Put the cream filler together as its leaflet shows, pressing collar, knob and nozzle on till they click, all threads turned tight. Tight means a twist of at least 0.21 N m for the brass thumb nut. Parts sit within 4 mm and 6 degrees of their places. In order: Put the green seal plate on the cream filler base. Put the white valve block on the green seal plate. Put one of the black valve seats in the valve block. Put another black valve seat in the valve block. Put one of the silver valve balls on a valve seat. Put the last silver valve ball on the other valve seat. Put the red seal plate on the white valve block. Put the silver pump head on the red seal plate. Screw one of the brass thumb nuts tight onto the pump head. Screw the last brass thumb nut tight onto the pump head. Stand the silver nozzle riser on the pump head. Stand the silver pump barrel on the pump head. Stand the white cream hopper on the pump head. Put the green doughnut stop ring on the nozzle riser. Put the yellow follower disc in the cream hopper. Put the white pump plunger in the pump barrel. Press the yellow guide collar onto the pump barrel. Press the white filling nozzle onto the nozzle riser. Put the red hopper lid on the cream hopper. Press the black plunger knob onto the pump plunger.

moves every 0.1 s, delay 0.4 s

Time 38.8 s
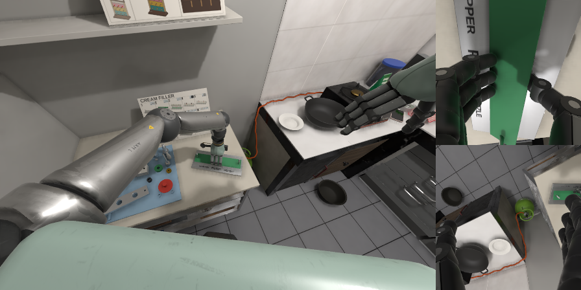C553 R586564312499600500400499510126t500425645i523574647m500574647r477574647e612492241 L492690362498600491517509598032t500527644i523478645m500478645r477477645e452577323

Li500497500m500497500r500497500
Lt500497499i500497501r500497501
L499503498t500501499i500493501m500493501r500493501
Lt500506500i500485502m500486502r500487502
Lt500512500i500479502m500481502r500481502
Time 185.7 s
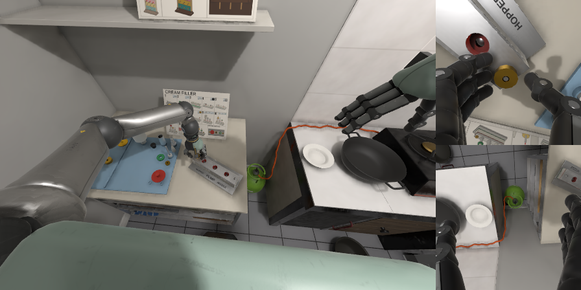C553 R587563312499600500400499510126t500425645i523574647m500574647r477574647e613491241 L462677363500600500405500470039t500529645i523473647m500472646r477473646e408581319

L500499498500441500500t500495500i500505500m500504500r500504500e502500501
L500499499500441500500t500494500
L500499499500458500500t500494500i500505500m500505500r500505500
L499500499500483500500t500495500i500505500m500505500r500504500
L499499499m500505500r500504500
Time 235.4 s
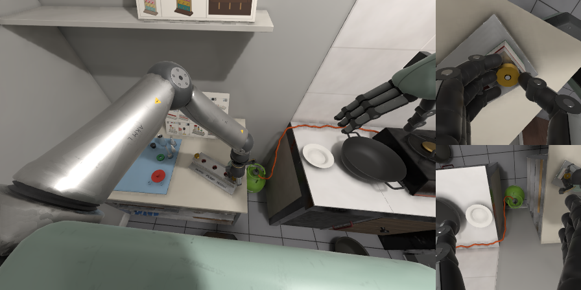C553 R586563312499600500400499510126t500425645i523574647m500574647r477574647e612491241 L514677329500600500526500404025t500521645i523484645m500479647r477485645e465547322

Lt500501499m500499499
Lt500503500i500496500m500497500r500496500
Lt500507500i500493501m500494500r500492501
Lt500506500i500493501m500496500r500492501
Lt500503500
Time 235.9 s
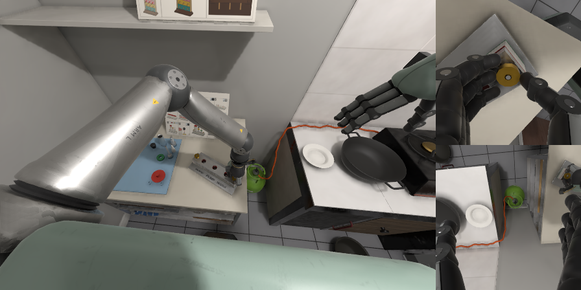C553 R586563312499600500400499510126t500425645i523574647m500574647r477574647e612491241 L514677329500600500527500404028t500523645i523482646m500477647r477483646e463549323

Li500497500r500497500
Lr500498500
hold
hold
L499499499500497499500e492509503
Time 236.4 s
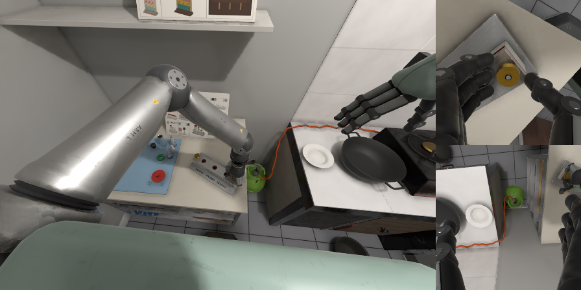C553 R586563312499600500400499510126t500425645i523574647m500574647r477574647e612491241 L514677329500600500527500404039t500529645i523474647m500473647r477474646e463548323

L499499499500480500500e483522506
L499500499501462500500
L499500499501453500500
L500499499501452501500
L500499500500453501500
L501499500501453500500
L500499500501452501500
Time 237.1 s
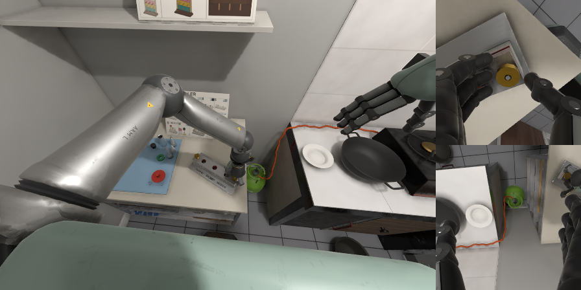C553 R586563312499600500400499510126t500425645i523574647m500574647r477574647e612491241 L514677329500600500554500416039t500529645i523473646m500473647r477473646e458555325

L499500500500456501500t500498500i500501500m500503500r500501500
L499501500500473502500t500494500i500505500m500506500r500505500
L500502499500490503500t500491500i500508500m500509500r500508500
L501501498t500489500i500510500m500511500r500510500
L501500499t500489500i500511500m500501499r500511500
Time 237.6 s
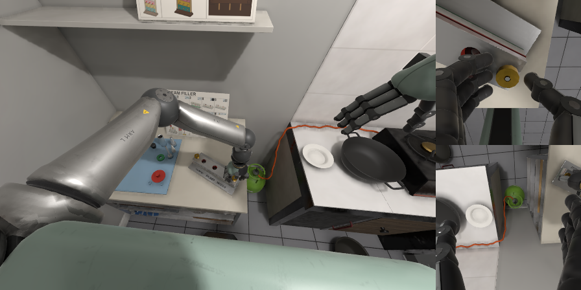C553 R586563312499600500400499510126t500425645i523574647m500574647r477574647e612491241 L515677329498600500600502491039t500529645i523473646m500473647r477473646e454564325

L501499500t500494497i500501499m500506497r500501499
L501500500t500485493i500503498m500514495r500503498
Lt500477487i500507496m500521493r500507496
Lt500477488i500508496r500508496
L499499500t500476488i500508497m500525492r500509497
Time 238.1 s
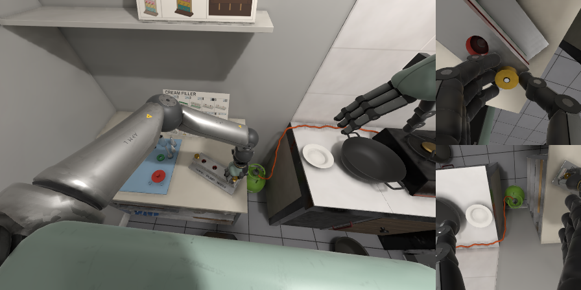C553 R586563312499600500400499510126t500425645i523574647m500574647r477574647e612491241 L515678329495600499599505515027t500521646i523483647m500477648r477483647e456567324

Lt500477489r500505499
Lm500528491
Li500502500m500529490
L498499499500502500500
L498499499500510500500
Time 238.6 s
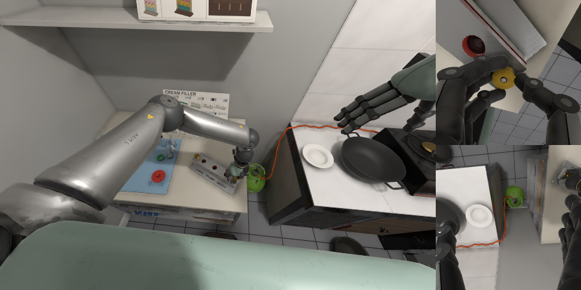C553 R586563312499600500400499510126t500425645i523574647m500574647r477574647e612491242 L516678329495600499599505515024t500516643i523492642m500474647r477492642e456567324

L498499498500519499500
L498499497500523499500
L498499497500523499500
L498499498500523499500t500479490m500530489
L497499498500524500500t500480491m500529490r500501500
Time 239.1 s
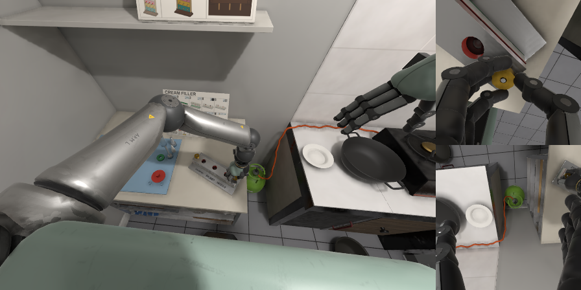C553 R586563312499600500400499510126t500425645i523574647m500574647r477574647e612491241 L516678329494600499599506509023t500515643i523495642m500474648r477495642e457567324

L497499497500524500500
L497499497500523500500
L497499498500518499500
L497499498500512499500
L497499498500509500500
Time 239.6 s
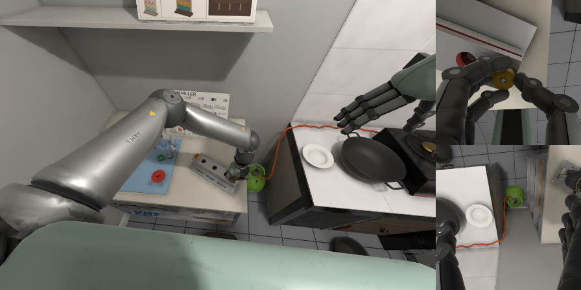C553 R586563312499600500400499510126t500425645i523574647m500574647r477574647e612491241 L516678329495600501594505467023t500515643i523495642m500475648r477496642e459563324

L497500498500509500500
L497500498500509500500
L497499498500508500500
L497499499500508500500
L497500499500509500500i500501500m500531489
